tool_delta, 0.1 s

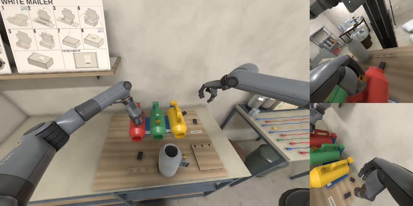R 297 388 483, 0 100 0, -50 0 87, 32, tips 17 23 124, 26 71 124, 6 71 125, -13 40 67. L -120 527 414, 1 100 0, -76 0 65, 16, tips 17 -31 123, 25 -64 124, 6 -63 124, -13 -40 63. Base. Head -5 41. Camera 723, 0 66 75, 100 0 0

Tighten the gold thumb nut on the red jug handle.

R501499499500500500499t501500500i500500500m500500500r500500500 L500499498499501516501t500502500i500499500m500499500r500500503 B500500500 E500500
